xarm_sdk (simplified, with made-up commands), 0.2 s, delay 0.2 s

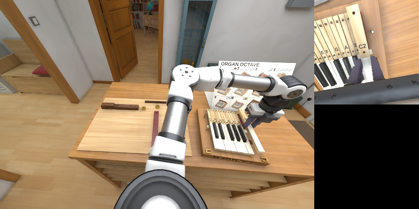R 598 -422 997, 0 0 -100, -8 -100 0, 21. Base. Camera 251 6 1459, 70 5 -71, 7 -100 0
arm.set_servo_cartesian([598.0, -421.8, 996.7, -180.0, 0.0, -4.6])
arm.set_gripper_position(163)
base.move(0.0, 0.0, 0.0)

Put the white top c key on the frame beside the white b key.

arm.set_servo_cartesian([597.4, -421.7, 980.1, -179.9, 0.0, -4.4])
arm.set_gripper_position(0)
base.move(0.0, -0.1, 0.0)
